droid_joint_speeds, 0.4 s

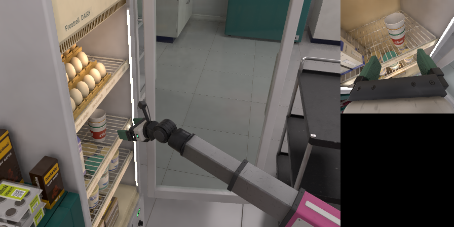R joints -70 101 175 175 1 -30 -1, 301 984 1022, 32 89 -34, 94 -34 0, 88. Camera -713 586 1821, 81 18 -56, 24 -97 2

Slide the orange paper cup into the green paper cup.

[0.00, 0.00, -0.006, -0.006, 0.00, 0.00, 0.00, 0.07]
